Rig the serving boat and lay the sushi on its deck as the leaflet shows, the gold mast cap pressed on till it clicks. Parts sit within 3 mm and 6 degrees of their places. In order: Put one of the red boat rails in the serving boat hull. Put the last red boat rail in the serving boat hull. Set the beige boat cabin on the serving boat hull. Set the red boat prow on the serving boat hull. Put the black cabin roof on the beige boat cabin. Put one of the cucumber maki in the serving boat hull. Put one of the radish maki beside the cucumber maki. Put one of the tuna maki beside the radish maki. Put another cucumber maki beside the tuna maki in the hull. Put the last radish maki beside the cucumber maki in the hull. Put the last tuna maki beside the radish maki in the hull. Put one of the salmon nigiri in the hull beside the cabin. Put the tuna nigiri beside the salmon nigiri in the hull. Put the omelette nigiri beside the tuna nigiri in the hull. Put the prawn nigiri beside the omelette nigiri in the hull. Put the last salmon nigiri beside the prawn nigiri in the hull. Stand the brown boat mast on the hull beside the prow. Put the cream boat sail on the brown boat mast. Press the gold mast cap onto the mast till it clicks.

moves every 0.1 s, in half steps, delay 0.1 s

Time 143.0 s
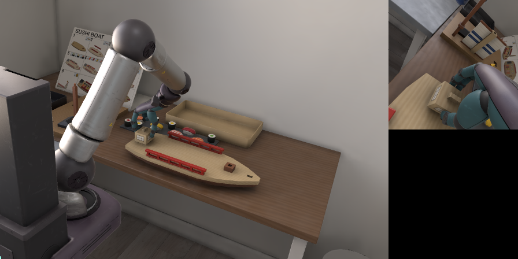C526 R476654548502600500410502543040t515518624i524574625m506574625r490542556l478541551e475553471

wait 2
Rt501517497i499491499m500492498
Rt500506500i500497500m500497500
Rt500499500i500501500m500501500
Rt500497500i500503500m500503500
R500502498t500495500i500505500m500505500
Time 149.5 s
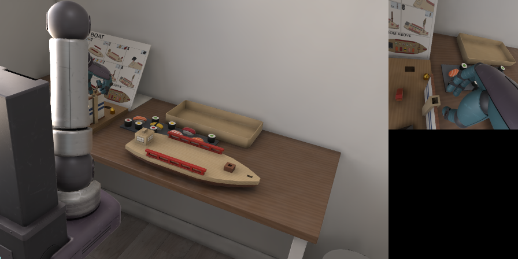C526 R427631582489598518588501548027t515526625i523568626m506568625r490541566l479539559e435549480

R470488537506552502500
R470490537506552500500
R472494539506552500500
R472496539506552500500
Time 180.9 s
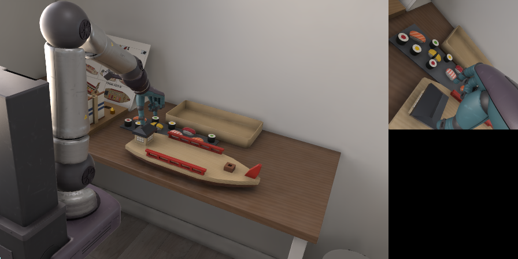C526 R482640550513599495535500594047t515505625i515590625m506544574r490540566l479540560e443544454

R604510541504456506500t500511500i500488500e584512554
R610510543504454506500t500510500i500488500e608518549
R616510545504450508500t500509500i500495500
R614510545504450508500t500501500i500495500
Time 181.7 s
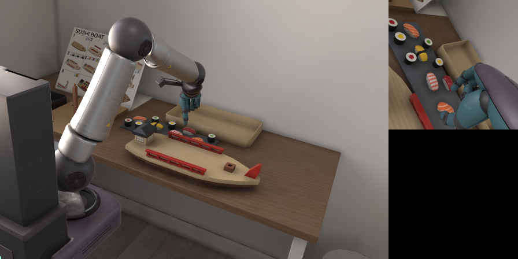C526 R515644565506600500485500599025t515519624i516573625m506543574r490540566l479540560e479554469

R610530543500450506500t500501500
R604542543500450508500
R596558538498450508500
R581570532498454506500
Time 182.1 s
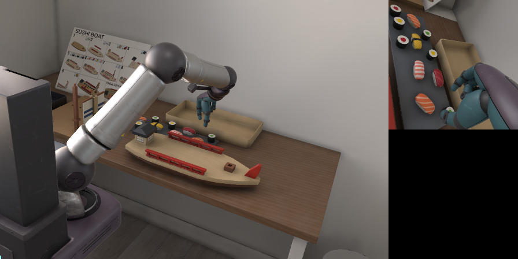C526 R531649572502600501459500591024t515520625i516574626m506543574r490540566l479540560e498571478

R555572520498468504500
R532562511500482502500
R514540505
hold
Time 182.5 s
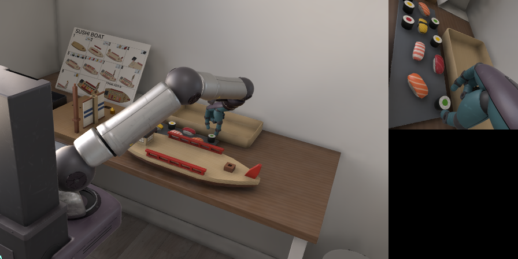C526 R538660574499600500447500585024t515520625i516574626m506543574r490540566l479540560e507584484

hold
hold
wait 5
R498510500
R496522500
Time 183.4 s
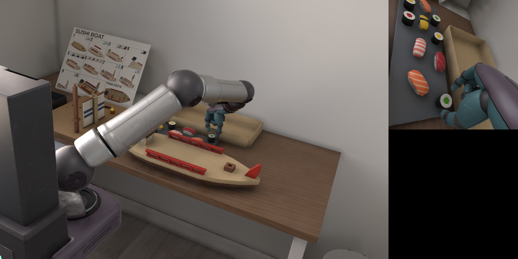C526 R539661575500600500447500585024t515520625i516574626m506543574r490540566l479540560e507585485

R496530500
R498528500
R498520498
R500510498
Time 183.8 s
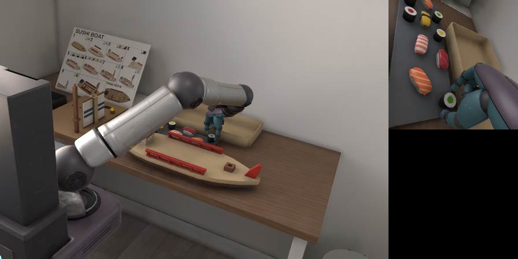C526 R538665575499600500447500585024t515520625i516574626m506543574r490540566l479540560e508586485

hold
hold
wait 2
Rt500505500i500495500
hold
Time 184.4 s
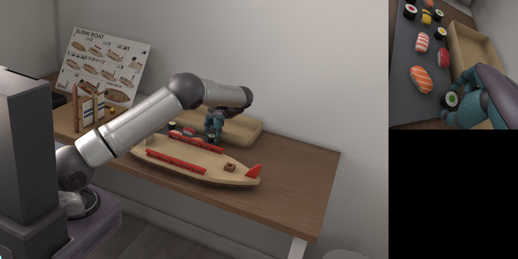C526 R539666575499600500447500585023t515520625i516573626m506543574r490540566l479540560e508587485

Rt499505500i499495500
Rt499505500i499494500
Rt500505500i500494500
Rt500505500i500493500
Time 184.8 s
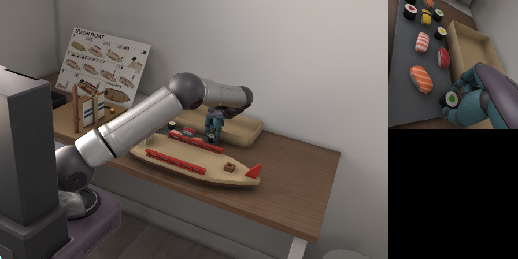C526 R539666575500600500447500585015t515526625i515568626m506543574r490540566l479540560e508587485

Rt501504499i501495499r500500499l500500499
Ri501495498m500500497r500500498l500500498
R498488498r500500497l500500497
R498470498m500500497r500500497
R488444493t500505499i500497499m500500497l500500498
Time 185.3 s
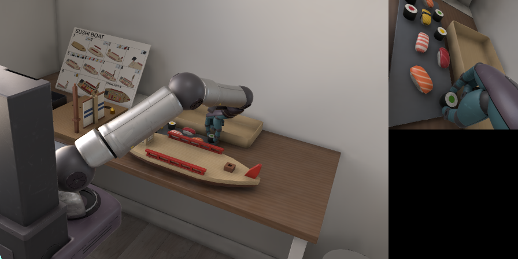C526 R539665575499600500447500585014t515526625i516566625m506544571r490540564l479540557e508586485

R473416485500502500500
R447408470500504500500r500501498l500501499
R420410452500508500500
R397430437500510500500
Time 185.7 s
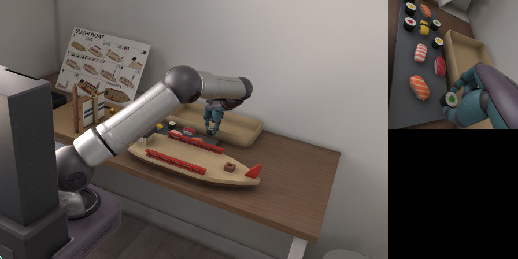C526 R534654572500600500447500585013t515527624i516566625m506544569r490540561l478540556e502576479

R381452429500510500500
R373472424498510500500
R371486422498510500500
R371498422498510500500
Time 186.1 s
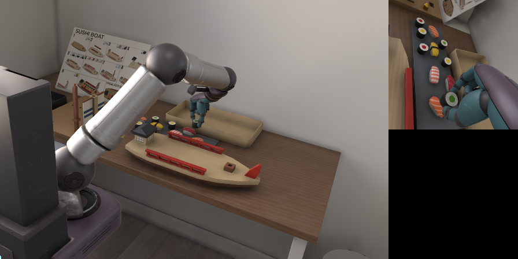C526 R517646562500600500452500588013t515527624i516566625m506544569r490541561l478541555e489560467

R375510424500510500500
R393522435500508500500
R422534451500506500500
R451534468
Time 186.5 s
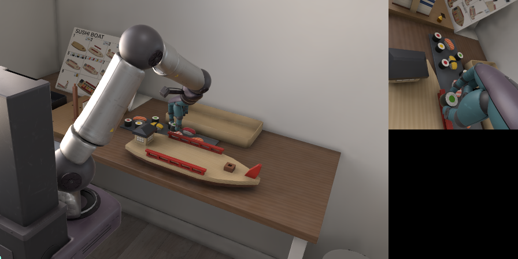C526 R498648551500600500457500590013t515527624i516566625m506544569r490541561l478541555e477552459

hold
hold
hold
hold
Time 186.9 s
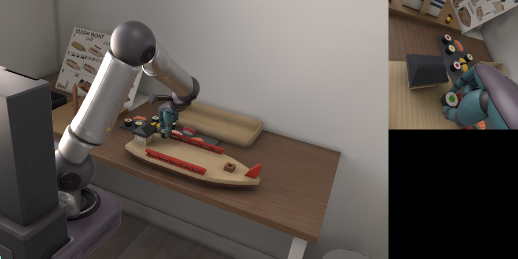C526 R494651548500600500458500591013t515527624i516566625m506544569r490541561l478541555e476551459

hold
R500514500
R500526500
R500532500
R500526500
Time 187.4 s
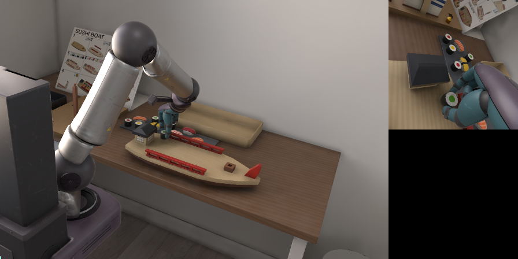C526 R494654548500600500458500591013t515527624i516566625m506544569r490541561l478541555e479552459

R500516498
hold
R500502498500502500500
hold
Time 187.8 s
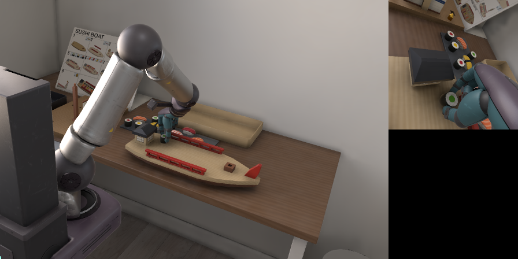C526 R494656548500600500458500591013t515527624i516566625m506544569r490541561l478541555e480553460

hold
R500498498500500500500
Rt501503500
Rt500501500i500499500
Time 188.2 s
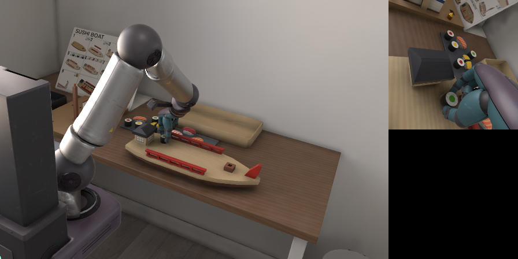C526 R494657548500600500458500591013t515527624i516566625m506544569r490541561l478541555e480553460

Rt500499500i500501500
Rt500497500i500503500
Rt500496500i500504500
Rt500496500
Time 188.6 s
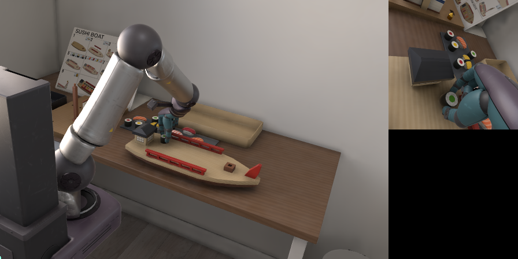C526 R494656548500600500458500591015t515525624i516568625m506544569r490541561l478541555e480553460

Rt500497500m500500502r500500502l500500501
Rt500498500i500501500l500499503
Rm500500502r500499503
Ri499501500m500500502r500500502l501499503
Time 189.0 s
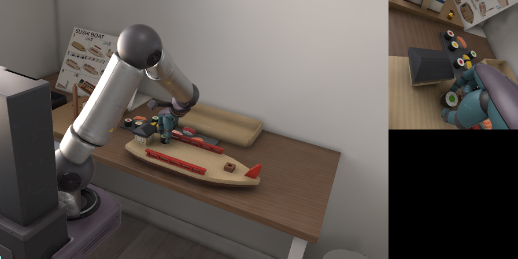C526 R494656548500600500458500591021t515522625i516571625m506543571r490540563l478540558e480553460

Rm500500502r500500502
Rm500500502r500500502
Rm500500502
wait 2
R498486498
R500470500
R501450512500496500500
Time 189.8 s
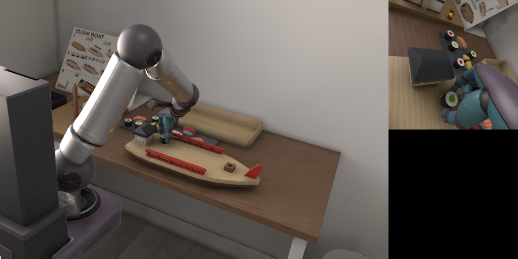C526 R494656548500600500458500591021t515522625i515572625m506543573r490540566l479539559e479553460

R503440530500492500500
R507450566500486500500
R510468601500482500500
R512490627500478500500
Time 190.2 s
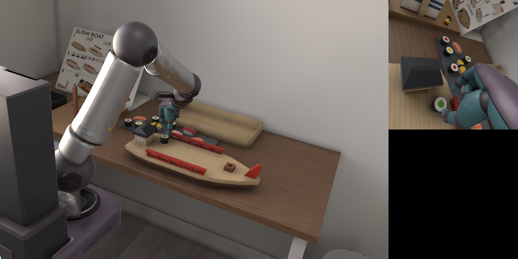C526 R495648554500600500454500589021t515522625i515572625m506543573r490540566l479539559e480553463

R514506639500476500500
R516518641500474500500
R514528639500474500500
R514544629502474500500
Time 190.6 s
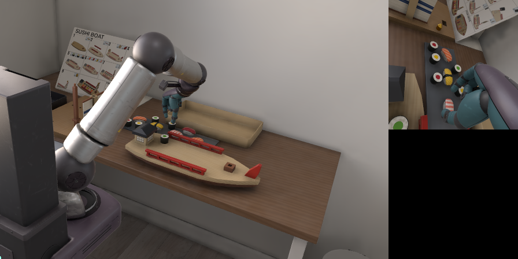C526 R497648575500600499443500582021t515522625i515572625m506543573r490540566l479539559e490565480

R511556613502478500500
R508562580502482500500
R504558550
R501540524
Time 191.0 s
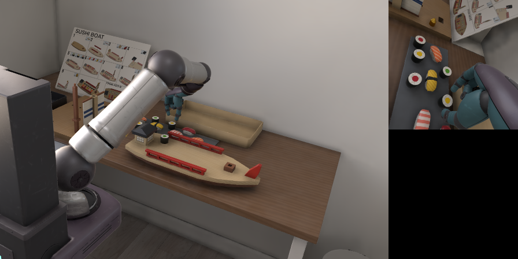C526 R499657592499600500434500575021t515522625i515572625m506543573r490540566l479539559e495579495

hold
hold
hold
hold
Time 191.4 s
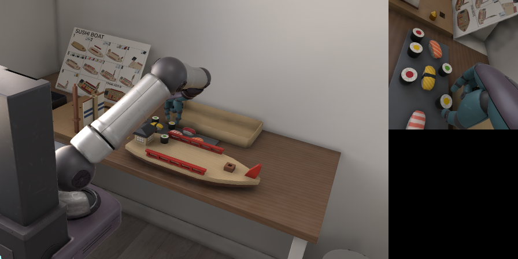C526 R499661594500600500433500574021t515522625i515572625m506543573r490540566l479539559e496581497

R500510498t500498500i500501500
R500522498
R500528498
R500528498
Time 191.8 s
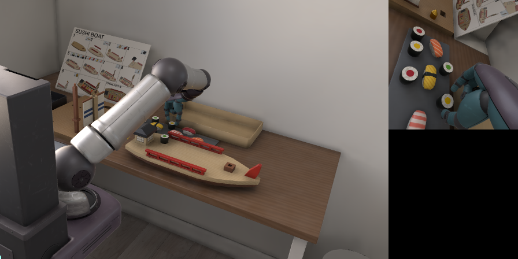C526 R499663594500600500432500574023t515520624i515574625m506543574r490540566l479539559e496582497

R500518498
hold
hold
hold
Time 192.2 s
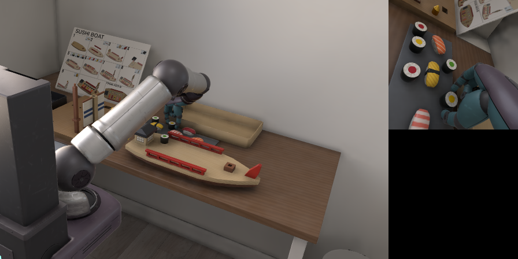C526 R499666594500600500433500574023t515520624i515574625m506543574r490540566l479539559e497583497

hold
Rt500506500i500495500
hold
Ri500495500
Rt500505500i500495500
Rt500504500i500495500
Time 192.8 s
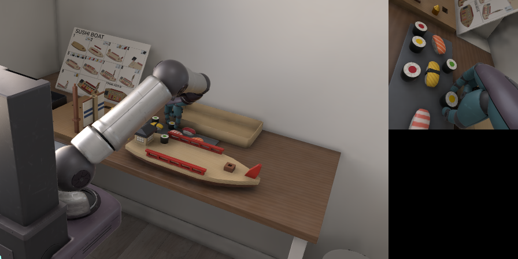C526 R499666594500600500433500574016t515525625i515569625m506543574r490540566l479539559e497583497

Rt500501500i500499500
Rt501504499i501495499m500500499r500500499l500500499
Rm500500497r500500497l500500498
R500490498t500506499i500494499l500500497
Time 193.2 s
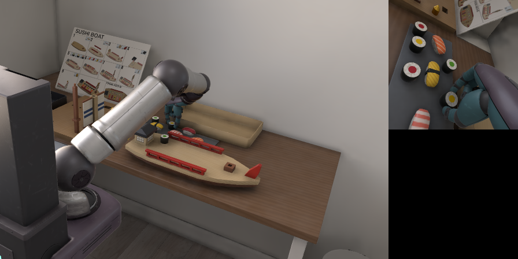C526 R499666594500600500433500574014t515527625i516568626m506543572r490540565l479539559e497583497

R500472498m500500497r500500497
R501444488500504500500m500500498r500501498l500501498
R501418472500510500500m500501498
R503406442500520500500
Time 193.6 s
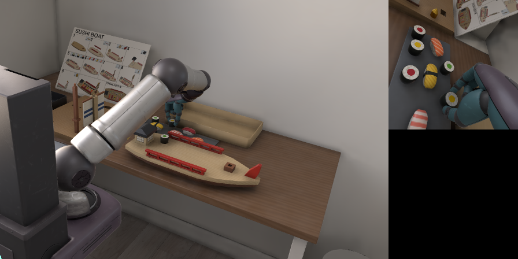C526 R499660593500600500434500575013t515528625i515567626m506544569r490541561l479540556e496579495

R506410410500528498500
R507430382500534500500
R510452364500536500500
R510472354500538500500
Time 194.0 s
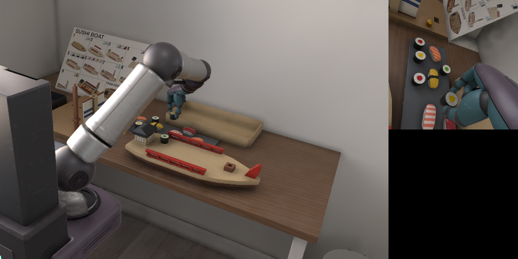C526 R501648578500600500447500584012t515528625i515567626m506544569r490541561l478540556e490564479

R511486350498538500500
R509498352498538500500
R508510358498536500500
R507522378498532500500
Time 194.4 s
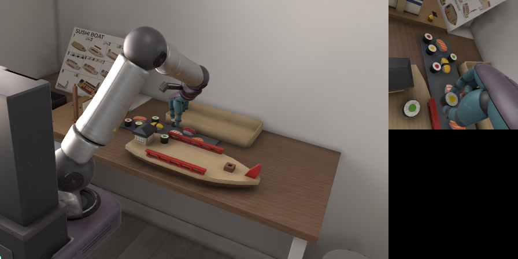C526 R502646556500600500465500594012t515528625i515566626m506544569r490541561l478540556e480553462

R506532410500522500500
R504532444500514500500
hold
R501510488
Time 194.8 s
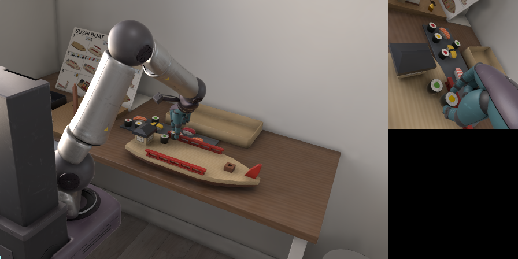C526 R503651544500600500474500597012t515528625i515566626m506544569r490541561l478540556e475551456

R498504494498500500500
hold
hold
hold
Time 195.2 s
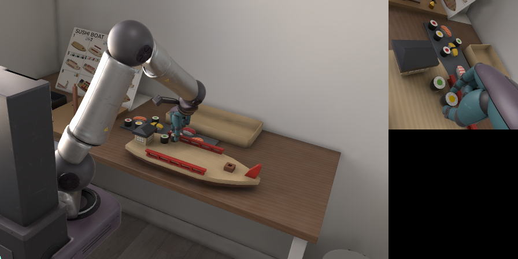C526 R503652544500600499474501597012t515528625i515566626m506544569r490541561l478540556e475551456

R500512498
R500524498
R500530498
R500526498
R500516500
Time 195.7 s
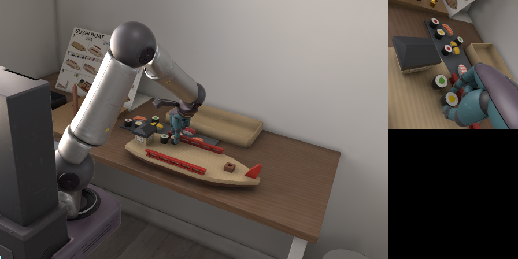C526 R503655544500600499474501597012t515528625i515566626m506544569r490541561l478540556e478552457

R498508498502500500500
R498502498
hold
hold
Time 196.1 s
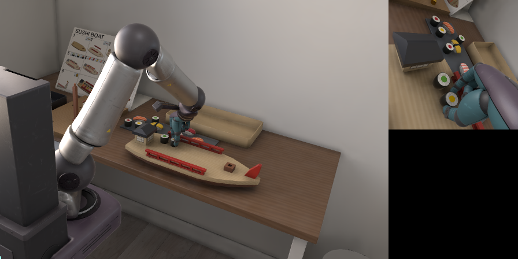C526 R503656544500600500474500597012t515528625i515566626m506544569r490541561l478540556e479552457

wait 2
Rt500503499i501497499r500500499l500500499
Rt500501500i500499500r500500499l500500499
Rt500499500i500501500r500500501l500500501
Rt500497500i500503500r500500501l500500501
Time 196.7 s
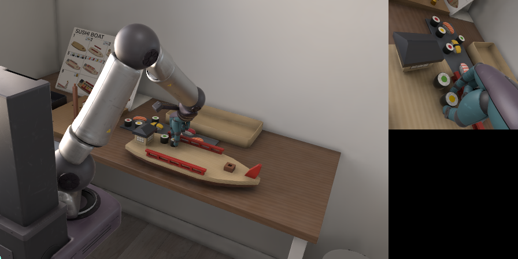C526 R503656544500600500474500597013t515528625i515567626m506544569r491541561l478540555e479552457

Rt500495500i500505500
Rt500494500i500506500m500500502r500500502l500500501
Ri500503500l501499502
Rm500500502l501499503
